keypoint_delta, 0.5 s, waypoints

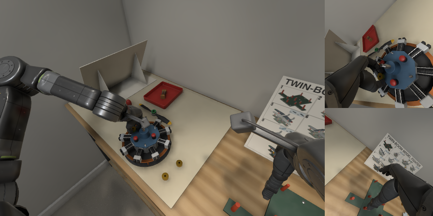R 216 324 136, 0 100 0, 67 0 74, 96, tips 15 -12 123, 21 106 124, 4 106 125, -13 107 122, -28 104 102. L -156 459 381, -24 97 -1, -39 -10 -92, 17, tips 16 -30 124, 24 -62 125, 6 -63 125, -10 -40 59, -21 -40 53. Base. Camera 1398, -5 68 73, 100 8 0

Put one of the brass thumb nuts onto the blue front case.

R500500501 L498500510513498474496500494t501504499i499496500m500497500r500500502l501500501 B500500500
